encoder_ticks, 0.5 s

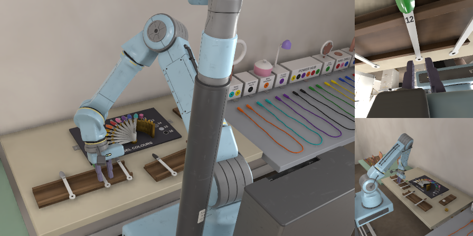R joints 6 49 41 119 -42 51 40, 392 180 848, -37 0 -93, -2 -100 0, 22. Torso joints 525. Base. Camera -444 513 1679, 68 -48 -56, -53 -84 8
2119,2605,2511,3404,1574,2633,2508,22,525,0,0,2048

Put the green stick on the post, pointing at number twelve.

2114,2605,2506,3422,1576,2610,2525,22,525,0,0,2048
